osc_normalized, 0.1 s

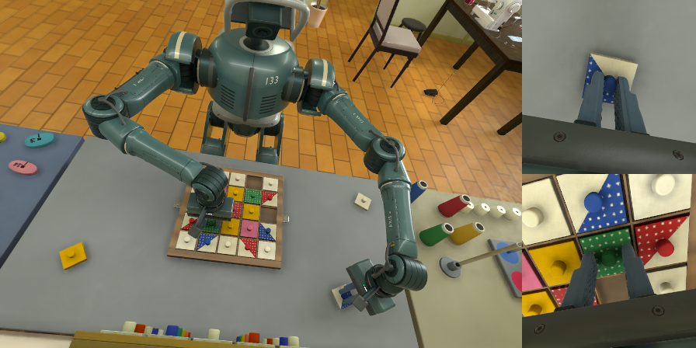R 483 -50 33, 0 0 -100, 1 -100 0, 28. L 634 340 25, 8 -16 -98, -91 -41 -1, 13. Base. Camera 766 7 704, -58 9 -81, -7 98 16

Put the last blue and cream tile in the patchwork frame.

[0.001, 0.000, 0.012, 0.000, 0.000, 0.000, 0.49, 0.001, -0.001, 0.018, 0.000, 0.000, 0.000, 1.00, 0.000, 0.000, 0.000]
